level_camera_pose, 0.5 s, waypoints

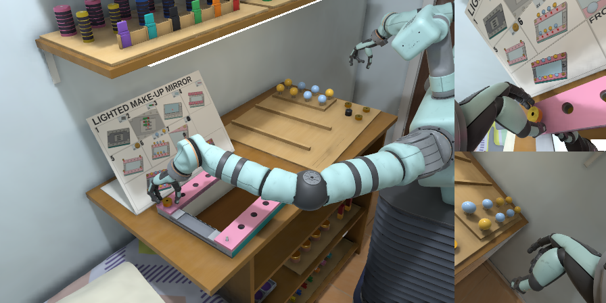R 518 616 1516, 0 100 -1, -79 0 61, 34, tips 15 6 105, 18 73 105, 4 32 88. L -199 700 812, 0 100 0, 97 0 -22, 38, tips 13 -14 105, 17 -64 105, 4 -65 106. Base. Camera 754, -3 56 83, 100 5 0
R630654629500600499421500561034t500500500i500500500m500500500 L450675453500600500597500478038t500500500i500500500m500500500 B500500500

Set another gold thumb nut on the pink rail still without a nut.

R630654629499600499421500561034i500499500 L468668466500600500593500463038
